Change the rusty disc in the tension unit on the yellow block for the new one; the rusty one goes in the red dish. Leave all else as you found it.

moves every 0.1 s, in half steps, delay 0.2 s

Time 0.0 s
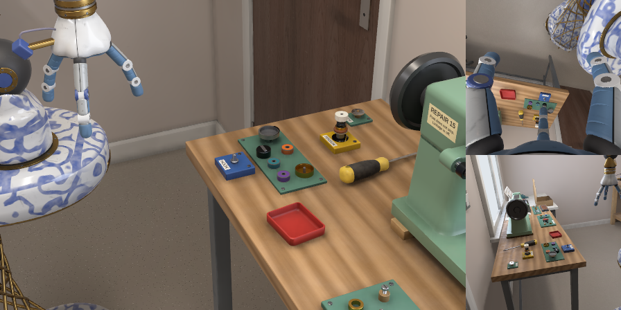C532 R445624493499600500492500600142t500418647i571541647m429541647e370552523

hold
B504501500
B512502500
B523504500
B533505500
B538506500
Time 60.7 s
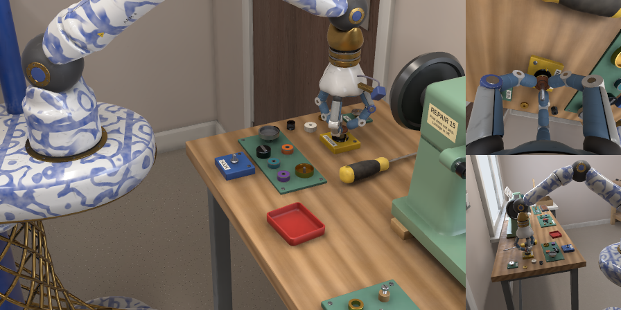C532 R553675554500600500401500487021t500480632i515508632m484509633e482578532

R500482500t500504498
R500472500t500502498i497499498m504498498
R500470500
R500470500
R500468500
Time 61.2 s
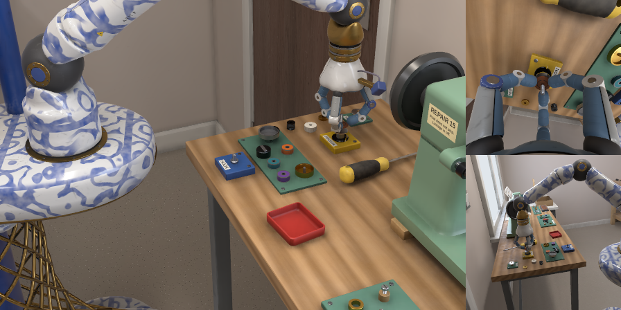C532 R553671554500600500401500487021t500480633i515509632m484509633e481577532

R498466494500504500500
R494466482500510500500
R485472464500520500500
R475486442500530500500
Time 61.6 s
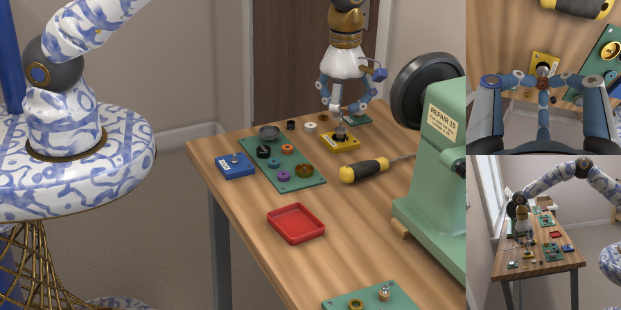C532 R553665554500600500401500488021t500480632i515509632m484509633e479574532

R471496429500536500500
R469500425500536502500
R469500425500536502500
R469500425500536500500
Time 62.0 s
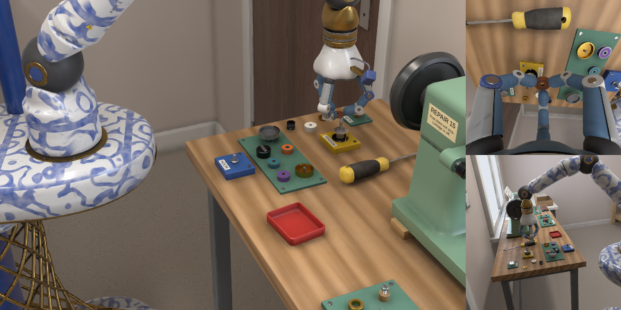C532 R548661542501600500400501508021t500480632i515509632m484509633e473569528

R469500427500536500500
R469500427500536502500
R471500427500536502500
R469500425500538500500
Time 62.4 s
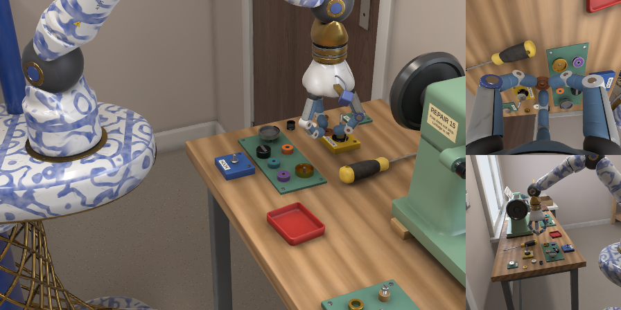C532 R541661526500600500406500535021t500480632i515509632m484509633e466565524

R469498425498538500500
R469498425498536500500
R469500425500536500500
R469502425500536502500
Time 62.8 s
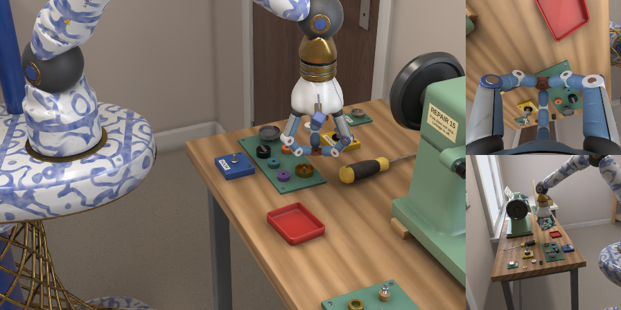C532 R535661510500600500420500560021t500480632i515509632m484509633e461563520

R471512431500536502500
R475526438500534500500
R481540452498528500500
R487548470498518500500
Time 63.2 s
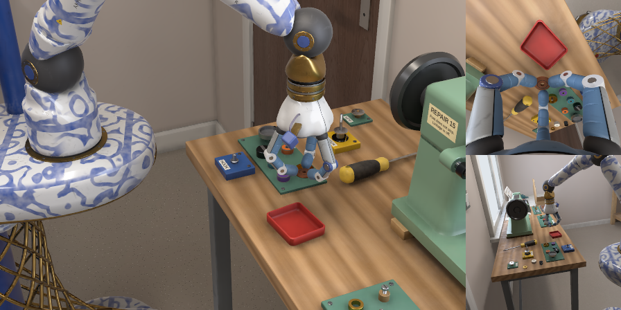C532 R528662494500600500439499579021t500480632i515509632m484509633e458563516

R494548486500510500500
R498540494
R500528498i498498499
R500512500
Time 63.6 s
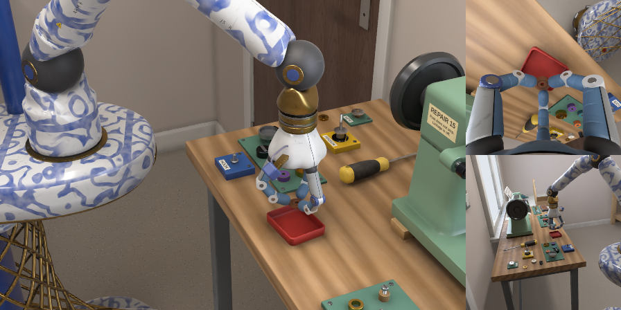C532 R525672486500600500452500588021t500480632i515509632m484509633e460567512

hold
hold
hold
hold
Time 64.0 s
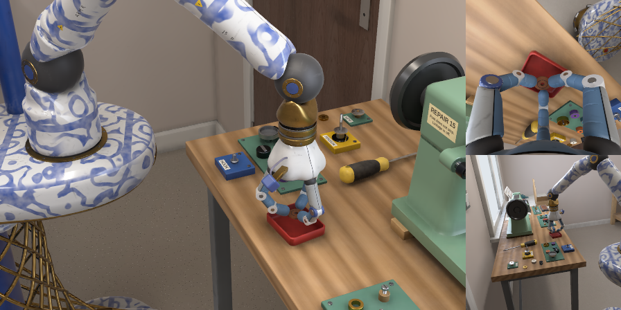C532 R525675486500600500452500588021t500480632i516508633m485509633e462568511

R498510500
R498520500
R498522500
R498518500
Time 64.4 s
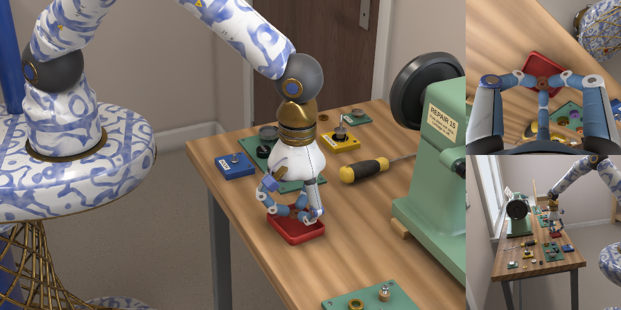C532 R525676486500600500452500588021t500480632i516508633m485509633e462568511

hold
R500502500
hold
hold
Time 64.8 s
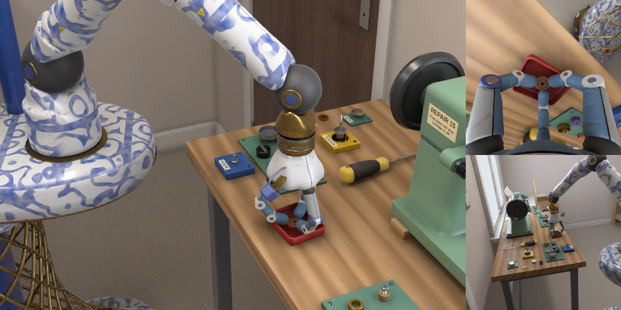C532 R524680486500600500452500588021t500480632i516508633m485509633e463569510

R500500500500502500500t500501500i498499499m502499499
Rt500499500i499500500m501500500
Ri501501500m499501500
R500496500t500498500i502501500m498501500
R498480500t500497500i503502500m497502500
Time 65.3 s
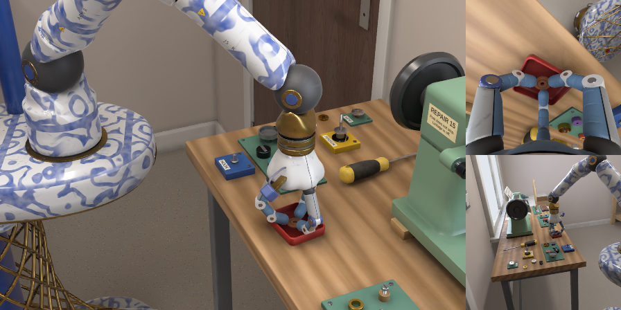C532 R525680486500600500453500588021t500479632i516508633m485509633e463570510

R500460502t500494500i506504500m494503500
R502436508t500490501i510506500m490506500
R508422518500496500500t500493501m491505500
R519432544500492500500t500496500
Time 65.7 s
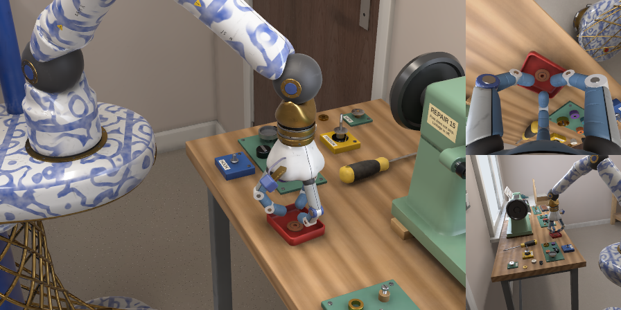C532 R524674486500600500453500588030t500475632i520511633m481511633e461568511

R529454567500488500500
R538476581500486500500
R540492585500486500500
R540500587502486500500
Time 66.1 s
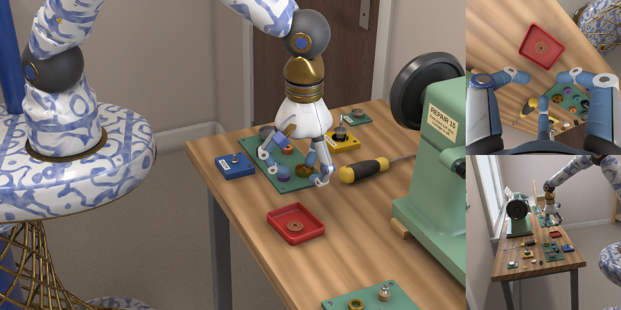C532 R529661497500600500447501585045t500469633i527515633m474516633e458563517

R540500587502486500500
R540500587500486500500
R540500587500486500500
R538500589500488500500
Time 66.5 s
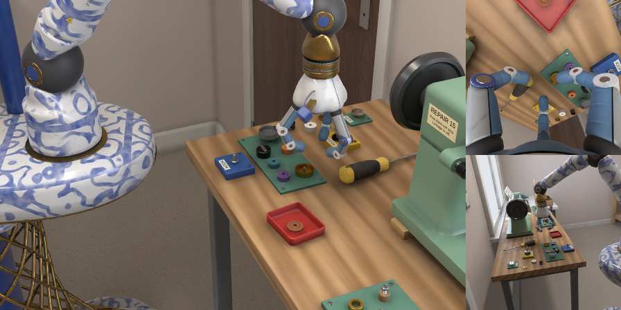C532 R538661516500600500438500579046t500469632i527515633m473516633e463564523

R540500587500488500500
R540500587502486500500
R540500587502486500500
R538500587500486498500
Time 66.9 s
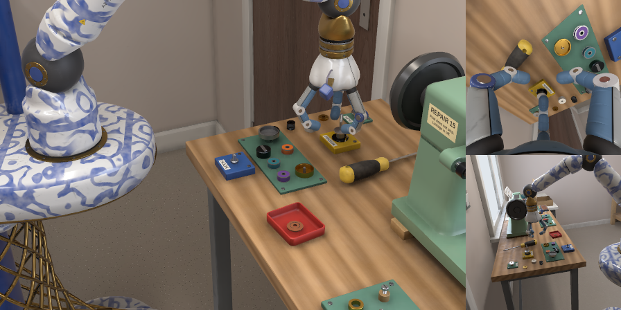C532 R547661535500600500431500572046t500469632i527515633m473516633e470567529

R540498587500486498500
R540498587500486500500
R540500587502486500500
R538502587502488498500
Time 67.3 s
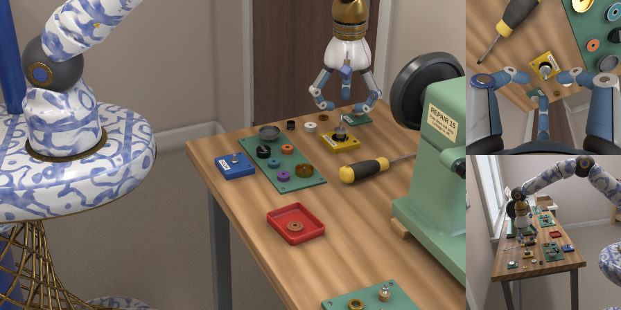C532 R555661554500600500424500564046t500469632i527515633m473516633e478573537

R536506583500488498500
R531524571500488498500
R525544554500490500500
R515556530500494500500
